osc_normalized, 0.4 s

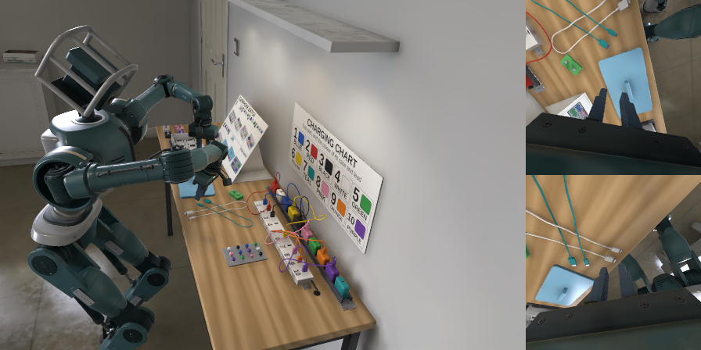R 357 86 112, -31 11 -94, -35 -94 1, 19. L 338 298 180, 1 0 -100, -97 25 -1, 24. Base. Camera 583 -1160 910, 0 87 -49, 100 4 6

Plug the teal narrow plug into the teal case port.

[-0.037, 0.481, -0.263, 0.120, 0.253, -0.282, 0.66, -0.017, 0.045, 0.016, -0.009, -0.001, -0.011, 0.56, 0.000, 0.000, 0.000]
